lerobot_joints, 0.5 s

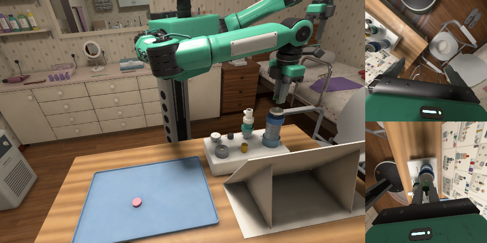R joints 95 23 -87 83 -86 96 -4, 651 -82 273, -1 0 -100, 90 -44 -1, 17. L joints 121 39 -102 92 -66 97 -128, 597 213 414, 0 0 -100, 0 100 0, 110. Torso joints 645. Base. Camera 927 -697 579, -69 49 -53, 62 78 -8
{"right_j1.pos": 95.2, "right_j2.pos": 23.4, "right_j3.pos": -86.6, "right_j4.pos": 82.6, "right_j5.pos": -85.8, "right_j6.pos": 95.9, "right_j7.pos": -4.3, "right_grip.pos": 15, "left_j1.pos": 120.8, "left_j2.pos": 39.2, "left_j3.pos": -102.1, "left_j4.pos": 91.8, "left_j5.pos": -66.3, "left_j6.pos": 97.1, "left_j7.pos": -128.5, "left_grip.pos": 100, "t1.pos": 645.1, "forward.pos": 0.0, "left.pos": 0.0, "turn_left.pos": 0.0}

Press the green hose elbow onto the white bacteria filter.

{"right_j1.pos": 93.2, "right_j2.pos": 23.7, "right_j3.pos": -87.5, "right_j4.pos": 83.3, "right_j5.pos": -87.4, "right_j6.pos": 94.0, "right_j7.pos": -4.6, "right_grip.pos": 7, "left_j1.pos": 120.8, "left_j2.pos": 39.2, "left_j3.pos": -102.1, "left_j4.pos": 91.8, "left_j5.pos": -66.3, "left_j6.pos": 97.1, "left_j7.pos": -128.5, "left_grip.pos": 100, "t1.pos": 645.1, "forward.pos": 0.0, "left.pos": 0.0, "turn_left.pos": 0.0}
